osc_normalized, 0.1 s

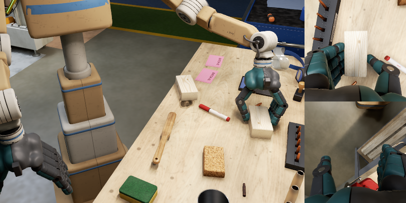R 662 -241 67, 0 0 -100, 0 100 0, 156, tips 0 -96 181, 43 93 184, 14 93 184, -14 93 184, -43 93 184. L 621 560 38, 33 -10 -94, -50 -86 -8, 64, tips 0 48 180, 43 -42 184, 14 -42 184, -14 -42 184, -43 -42 184. Camera 1281 -124 715, -76 30 -58, 37 93 -1

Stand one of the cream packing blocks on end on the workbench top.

[0.000, 0.000, 0.000, 0.000, 0.000, 0.000, -1.00, 0.000, 0.000, 0.000, 0.000, 0.000, 0.000, 0.000, 0.000, 0.000, 0.000, 0.000, 0.000, 0.000, 0.000, 0.000, -0.003, -0.001, 0.021, -0.006, 0.003, 0.008, 0.37, 0.000, 0.000, 0.000, 0.000, 0.000, 0.000, 0.000, 0.000, 0.000, 0.000, 0.000, 0.000, 0.000, 0.000, 0.000]
